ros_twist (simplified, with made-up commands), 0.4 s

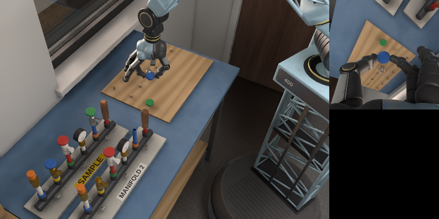R 454 -488 198, 4 -3 -100, 83 -56 5, 30, tips 0 -29 175, 30 95 176, 0 24 177, -30 96 176. Base. Camera 1024 362 1154, -40 -52 -75, -81 59 2

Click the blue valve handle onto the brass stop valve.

twist: {linear: {x: 0.182, y: 0.128, z: 0.073}, angular: {x: 0.00, y: 0.01, z: -0.12}}
gripper: {position: 0.015}
thumb: {thumb_x: 0.000, thumb_y: 0.000, thumb_z: 0.000}
index: {index_x: 0.000, index_y: 0.000, index_z: 0.000}
middle: {middle_x: 0.000, middle_y: 0.000, middle_z: 0.000}
ring: {ring_x: 0.000, ring_y: 0.000, ring_z: 0.000}
cmd_vel: {linear: {x: 0.000, y: 0.000}, angular: {z: 0.000}}
